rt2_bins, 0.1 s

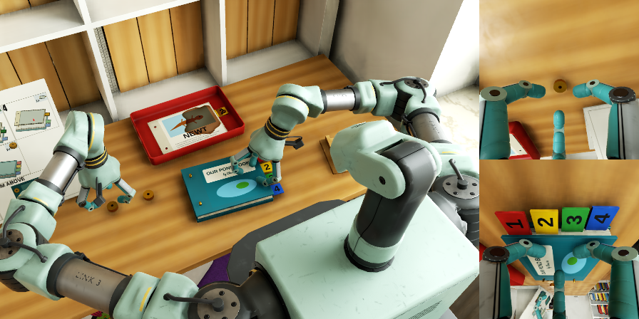R 460 -45 39, 6 40 -91, -80 56 19, 45, tips 0 -30 132, 26 16 132, -26 15 132. L 537 295 50, 0 -1 -100, -28 96 0, 46, tips 0 31 133, 27 -15 132, -27 -15 133. Base. Camera -170 299 977, 56 -28 -78, -45 -89 0

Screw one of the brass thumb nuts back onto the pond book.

0 128 128 128 128 128 128 171 128 128 128 128 128 129 128 128 128 128 128 126 127 127 164 173 128 128 128 128 128 128 128 128 128 128 128 128
